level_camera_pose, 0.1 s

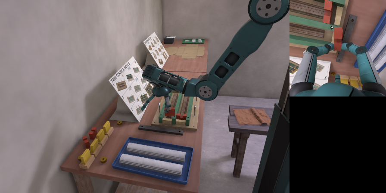R 61 584 931, 9 100 -3, -56 3 -83, 84, tips 0 -19 153, 16 9 152, -100 57 133. Base. Camera 701, -4 47 88, 100 8 0
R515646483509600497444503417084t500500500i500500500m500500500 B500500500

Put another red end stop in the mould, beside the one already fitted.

R514647492510599497433504426069t500506498i492495496
